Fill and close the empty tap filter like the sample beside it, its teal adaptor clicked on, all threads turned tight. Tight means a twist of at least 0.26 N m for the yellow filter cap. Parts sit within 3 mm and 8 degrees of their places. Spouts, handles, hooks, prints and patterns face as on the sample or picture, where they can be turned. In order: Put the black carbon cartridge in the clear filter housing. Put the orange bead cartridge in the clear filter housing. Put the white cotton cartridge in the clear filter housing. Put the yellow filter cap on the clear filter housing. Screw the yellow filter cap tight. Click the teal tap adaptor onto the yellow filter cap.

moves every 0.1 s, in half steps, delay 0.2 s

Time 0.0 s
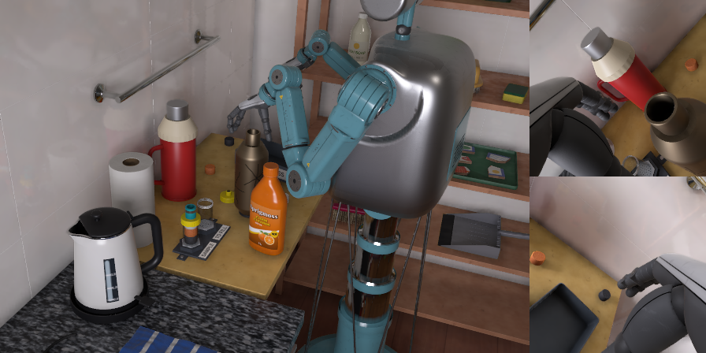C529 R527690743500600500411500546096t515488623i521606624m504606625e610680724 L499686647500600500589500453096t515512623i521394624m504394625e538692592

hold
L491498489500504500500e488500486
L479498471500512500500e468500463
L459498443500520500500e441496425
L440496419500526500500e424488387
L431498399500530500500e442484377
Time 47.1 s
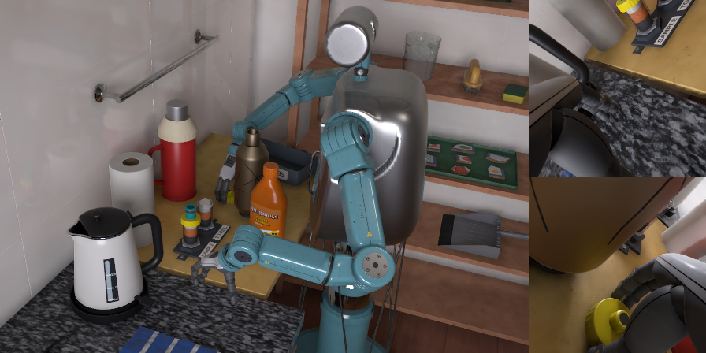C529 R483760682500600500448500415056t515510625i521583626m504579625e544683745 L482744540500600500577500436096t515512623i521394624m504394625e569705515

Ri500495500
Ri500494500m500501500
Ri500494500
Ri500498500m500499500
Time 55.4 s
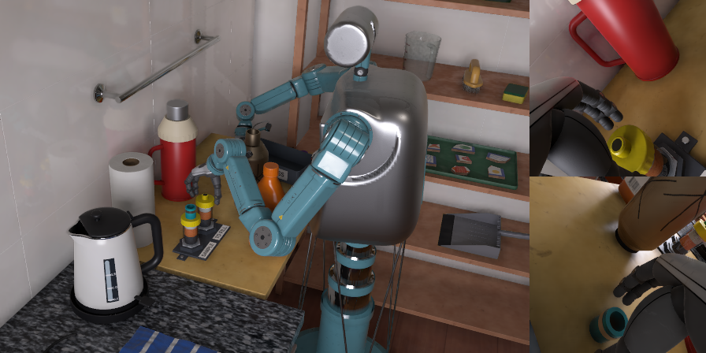C529 R496758711500600500495500400073t515503625i521591625m504591626e555680752 L467735634503600504583500445068t515495625i521412625m504412625e516720562

hold
hold
Lt500495500i500504500m500505500
hold
Li500505500m500505500
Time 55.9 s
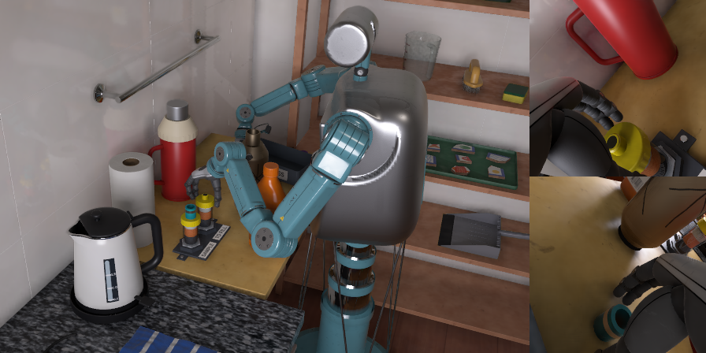C529 R496759711500600500495500400073t515503625i521591625m504591626e555681752 L467736634503600504583500445068t515495625i521412626m504412625e517720561

Lt500496500i500505500m500505500
Lt500496500i500505500m500505500
Lt500496500i500505500m500505500
Lt500501500i500505500m500505500
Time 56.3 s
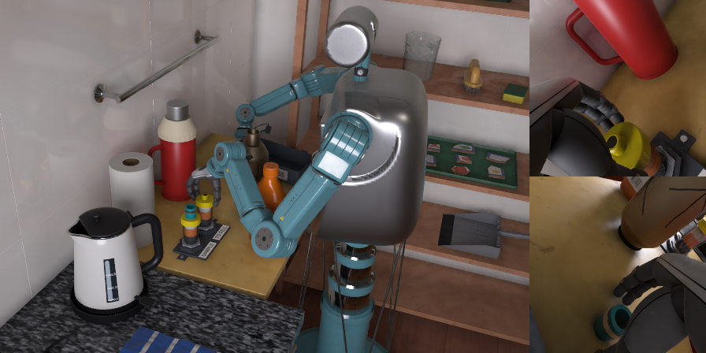C529 R496759711500600500495500400073t515503625i521591625m504591626e555681752 L467736634503600504583500445059t515490625i521416625m504417625e517720561

Li500505500m499500500
Lt500496500i500502500m500501500
Lt500486499i500505499m500503499
Lt501478497i500510498m500506498
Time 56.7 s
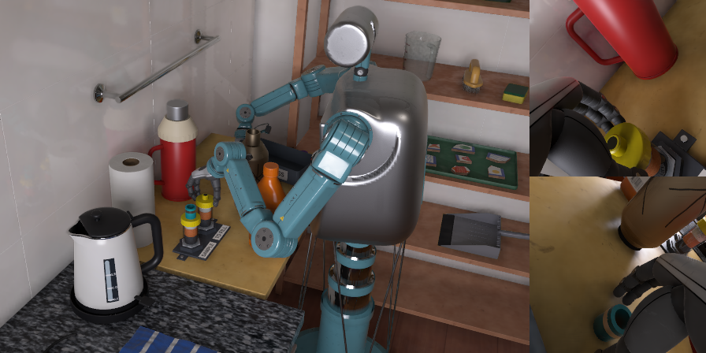C529 R496759711500600500495500400073t515503625i521591625m504591626e555681752 L467736634503600504583500445053t515489625i521422626m504422626e517720561

Lt501478496i500513498m500507498
L500500500500514500500t501478496i499514498m500509498
L500500500500544500500m501510498
L499502498500574500500
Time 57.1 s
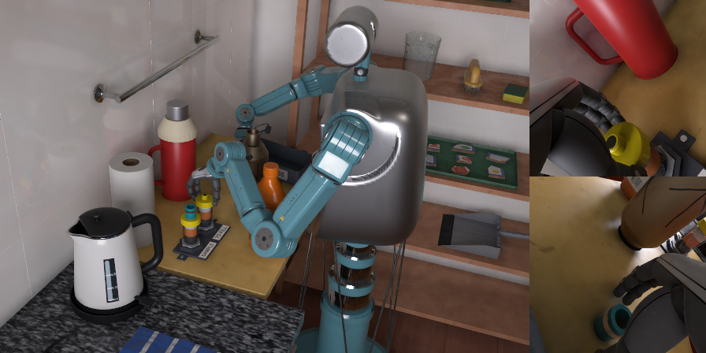C529 R496759711500600500495500400073t515503625i521591625m504591626e555681752 L467736634503600504583500445049t516486624i522423625m504421625e517720561

L499502498500596500500
L501502498500608500500e449456483
L499502498501612498500
L499502498501614498500
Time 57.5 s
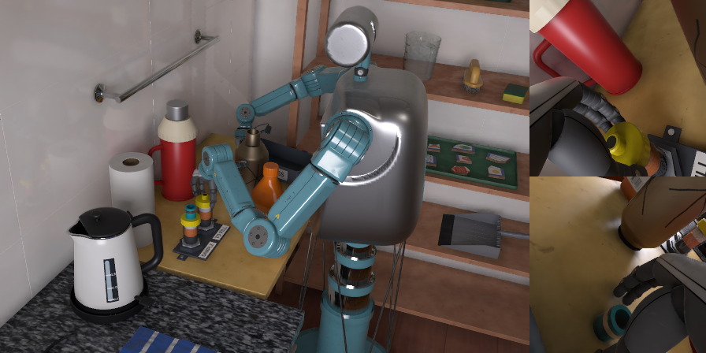C529 R496759711500600500495500400073t515503625i521591625m504591626e555681752 L468736634504600502548499413049t516486624i521423625m504422625e511714555

L499502496500614500500
L499502498500614500500
L498504499500612500500
L498502499499614498500
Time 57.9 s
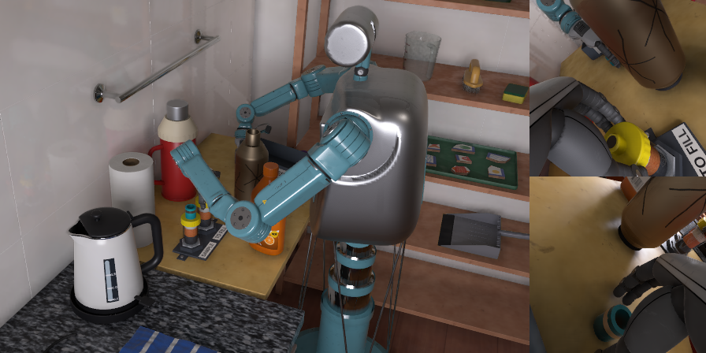C529 R496759711500600500495500400073t515503625i521591625m504591626e555681752 L468736634505600498470500405049t516486624i521423625m504422625e499704560

L500502500499614498500e457424589
L500502500500606500500e464416577
L498502499498590501500e476424569
L498502499498562501500
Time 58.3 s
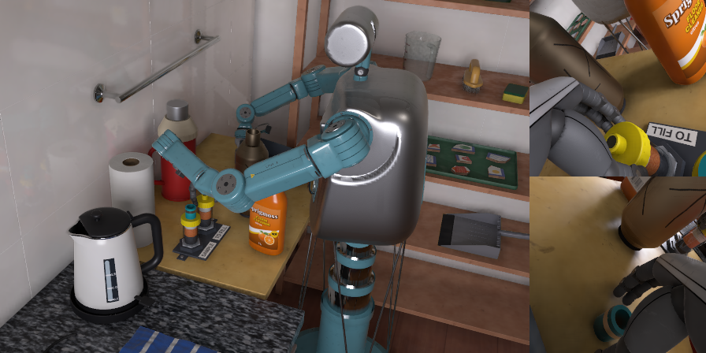C529 R496759711500600500495500400073t515503625i521591625m504591626e555681752 L468737633503600496410501457049t517486624i521423625m504422625e489691577

L498502501500530500500
Lt498478496m500508498
hold
hold
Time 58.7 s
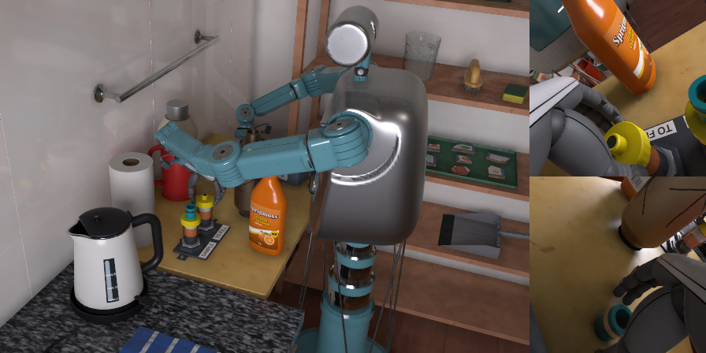C529 R496759712500600500495500400073t515503625i521591625m504591626e555681752 L467736633501600495400501502049t517486624i521423625m504422625e486681587

Rt500502500i500497500m500497500 L500502500498498501500t499483498i500510498m501507499e497492497
Rt500508500i500492500m500492500 Lt500494500i500504500m500502500e495488497
Rt500511500i500488500m500488500 Lt501501500i500499500m500499500
Rt500511500i500489500m500489500 L500502500501496502500t501501500i500499500m500499500
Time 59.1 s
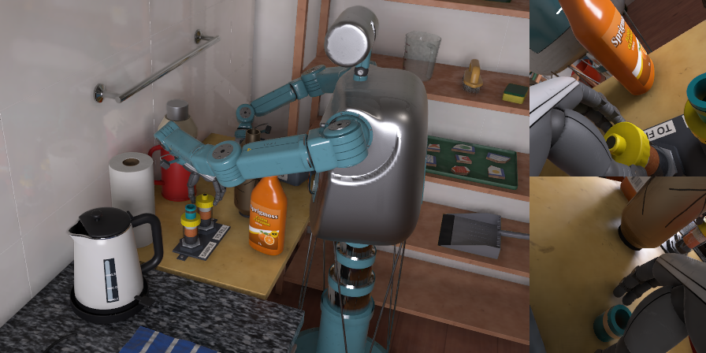C529 R496759711500600500495500400072t515504625i521590625m504590626e555681752 L467736633501600495400501502049t515486624i521423625m504422625e486680587

Rt500503500i500495500m500495500 Lt500502500i500498500m500498500
Rt500502500i500497500m500497500 L500502500500494500500t500502500i500498500m500498500
Rt500503500 L501502502500476500500t500505500i499493500m500494500
Ri500496499m500497499 L501500502500452500500t499504500i499492500
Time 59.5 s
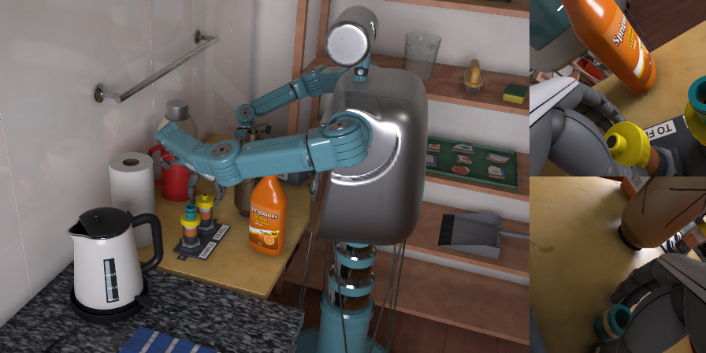C529 R496759711500600500495500400049t515514625i521578625m504578626e555681752 L467737633500600495400500500053t516488624i522421625m504420625e485680586

Rt500501500i500499500m500499500 L500500500500430500500i500495500
Rt500501500 L500500500500412500500i500499500
L502500499500404500500
L502498499500402500500e517526399
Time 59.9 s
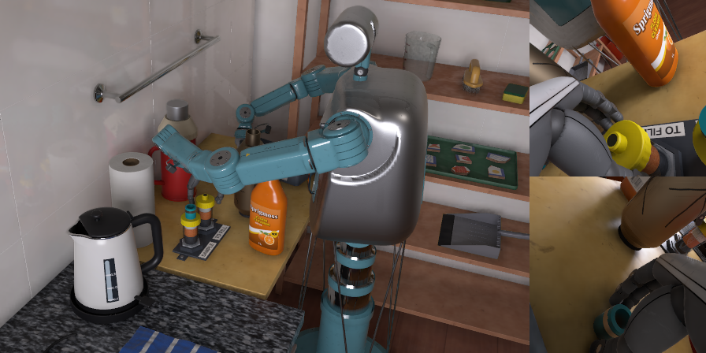C529 R496759711500600500495500400044t515517625i521575625m504576625e555681752 L467737633501600495405500469064t515493625i521413626m504414625e485683578

L502500501502402499500
L501500502502402499500t500499500
L501500502501404498500
L501500502501404498500
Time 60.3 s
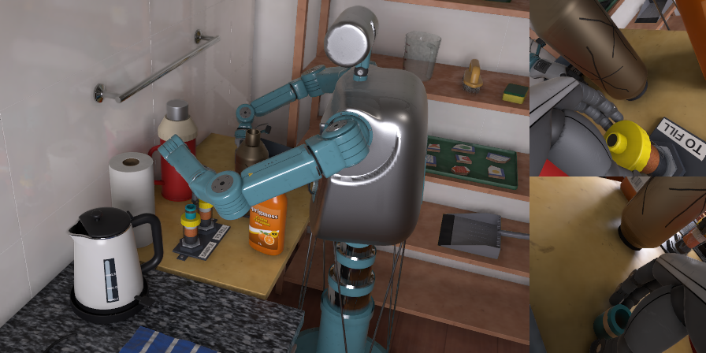C529 R496759711500600500495500400044t515517625i521576625m504576626e555681752 L467737633504600497448499415064t515493625i521414626m504414625e489689557

L501500502500402500500
L502500501500402500500
L501500502502402499500
L499500502502404499500
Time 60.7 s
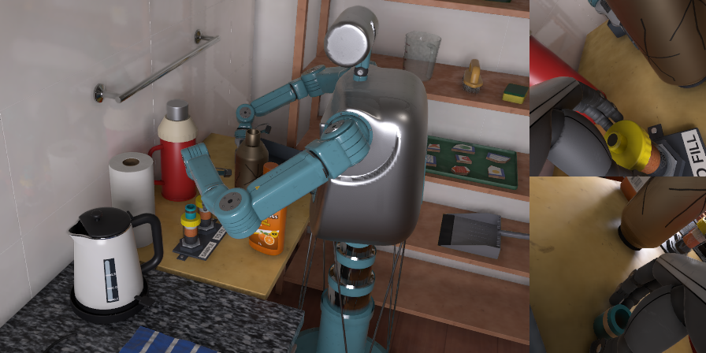C529 R496759711500600500495500400044t515517625i521576625m504576626e555681752 L467737634505600500516499401063t515492625i521414626m504414625e494691544

L497498503500416500500
L496498501501432502500
L498500501501460502500
L500502500500484500500
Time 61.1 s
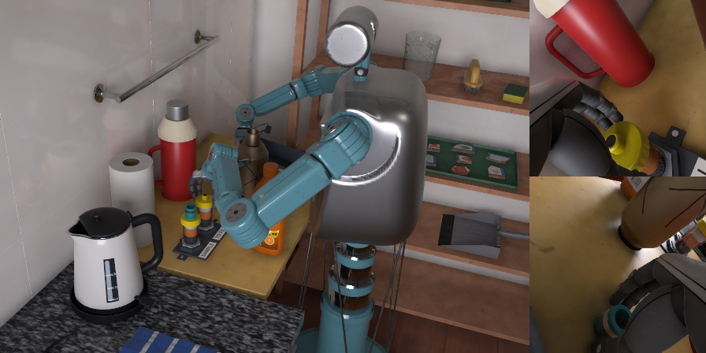C529 R496759711500600500495500400044t515517625i521576625m504576626e555681752 L468737634504600503574499432063t515492625i521414626m504414625e499698545

hold
hold
L500500500
Lt500496500i500504500m501505500
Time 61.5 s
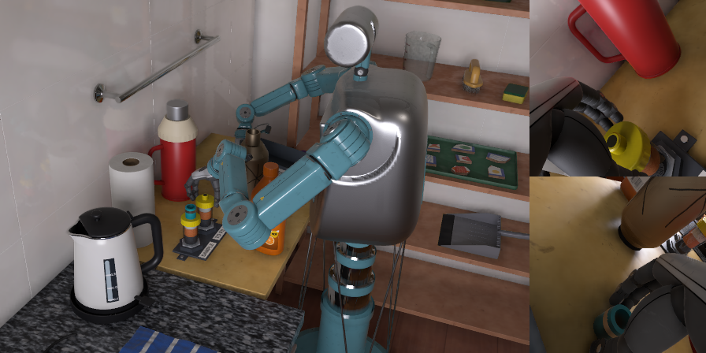C529 R496759711500600500495500400044t515517625i521576625m504576626e555681752 L467737634503600505585500447063t515492625i521414626m504414625e499701548

hold
Lt500496500i500504500m500505500
Lt500496500i500505500m500505500
Lt500496500m500505500
Lt500496500i500505500m500502500
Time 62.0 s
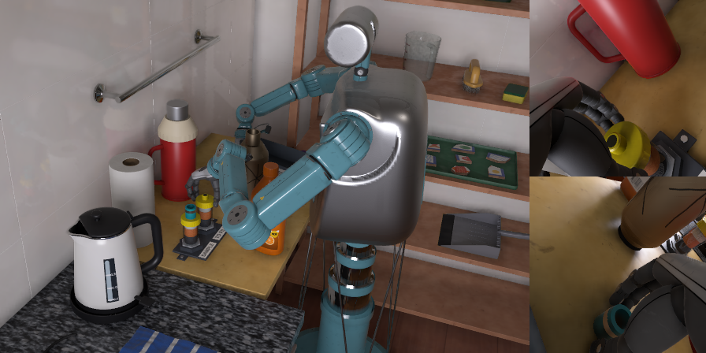C529 R496759711500600500495500400044t515517625i521576625m504576626e555681752 L467737634503600504585500447056t515489625i521418626m504419625e499701548

Lt500501500i500505500m500499500
Lt500499500i500501500m500501500
Lt500491499i500505499m500504499
Lt501482497i500509498m500507498
Lt501477496i500513497m500508498
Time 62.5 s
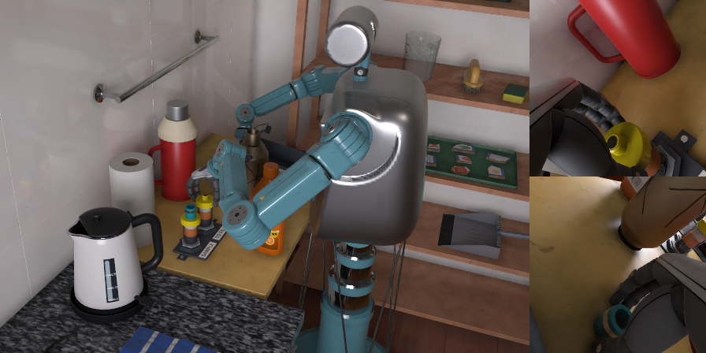C529 R496759711500600500495500400044t515517625i521576625m504576626e555681752 L467737634503600504585500447051t515488625i521422626m504421626e499701548

hold
L500500500500514500500t501478496i499514498m500509498
L500500500500538500500
L502500499500564500500
L502502499500584500500
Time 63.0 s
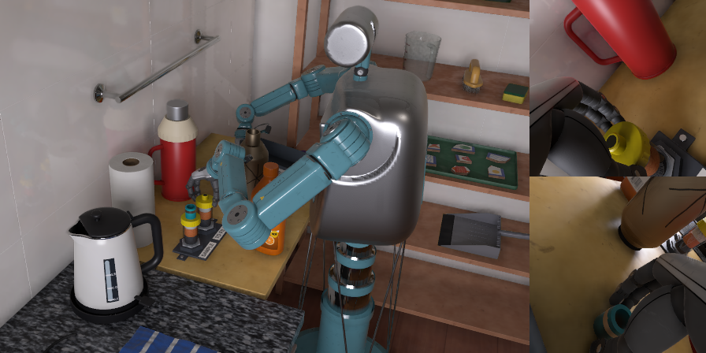C529 R496759711500600500495500400044t515517625i521576625m504576626e555681752 L467737634503600504580500441048t516486624i521423625m504422625e499700547

L501502498500594500500
L499502498500598500500
L499502498499598498500
L499502498499598498500
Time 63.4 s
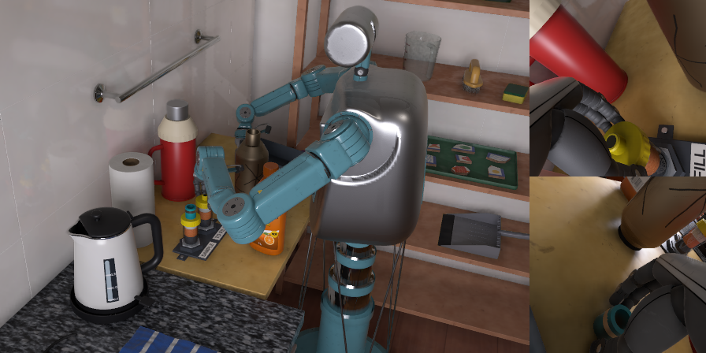C529 R496759711500600500495500400044t515517625i521576625m504576626e555681752 L468737634504600501532500405048t516486624i521423625m504422625e496693542

L499502498500598500500
L499502498500600500500
L499502498500600500500
L501504498498600501500
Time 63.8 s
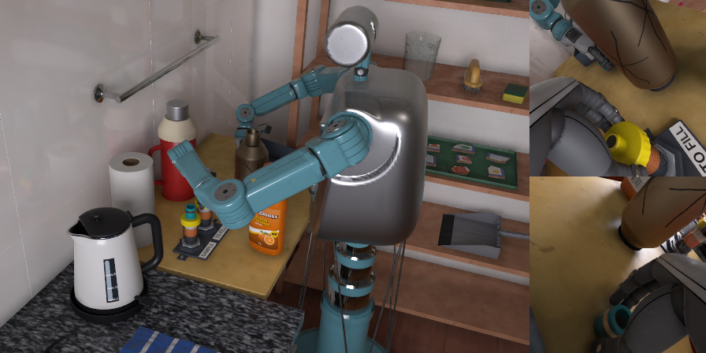C529 R496759711500600500495500400044t515517625i521576625m504576626e555681752 L467737634504600498463500407048t516486624i521423625m504422625e490688551

L502504499498598501500t499478496
L500502500498598501500
L499502498498592501500
L499502498496580501500e501470583
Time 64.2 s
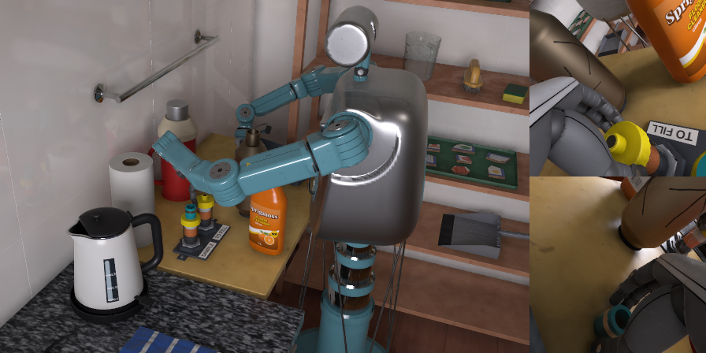C529 R496759711500600500495500400044t515517625i521576625m504576626e555681752 L467737633502600497411501454048t516486624i521423625m504422625e486685570

L500502500496556501500
L500502500
L500502500498508501500
hold
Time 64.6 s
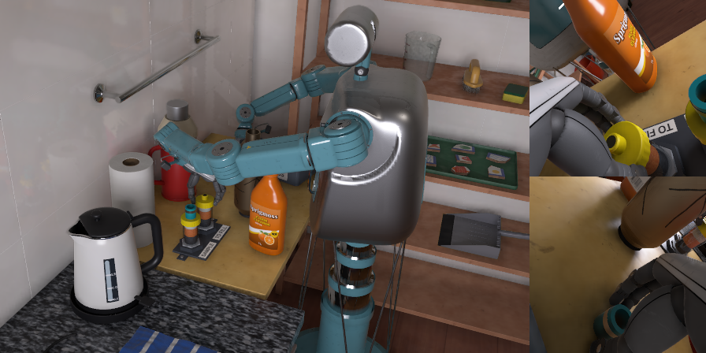C529 R496759712500600500495500400044t515517625i521576625m504576626e555681752 L467737633500600496400501501048t516486624i521423625m504422625e486679586

L500502500
Lt499484498i500511499m501507499
Lt500494500i500504500m500502500
L500502500500498500500t500501500i500499500m500499500
L500502500500496500500t500501500i500499500m500499500
